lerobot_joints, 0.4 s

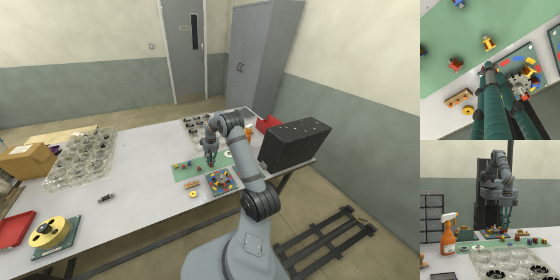R joints 42 -43 48 85 -15 55 -24, 607 -102 92, 0 0 -100, 18 -98 0, 22. Torso joints 759. Base. Camera 19 137 821, 71 -28 -64, -37 -93 0
{"j1.pos": 42.3, "j2.pos": -43.0, "j3.pos": 48.1, "j4.pos": 84.8, "j5.pos": -14.8, "j6.pos": 55.1, "j7.pos": -24.0, "grip.pos": 17, "t1.pos": 758.7, "forward.pos": 0.0, "left.pos": 0.0, "turn_left.pos": 0.0}

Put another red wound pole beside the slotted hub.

{"j1.pos": 43.6, "j2.pos": -42.5, "j3.pos": 44.6, "j4.pos": 92.9, "j5.pos": -13.2, "j6.pos": 49.7, "j7.pos": 19.7, "grip.pos": 0, "t1.pos": 758.7, "forward.pos": 0.0, "left.pos": 0.0, "turn_left.pos": 0.0}
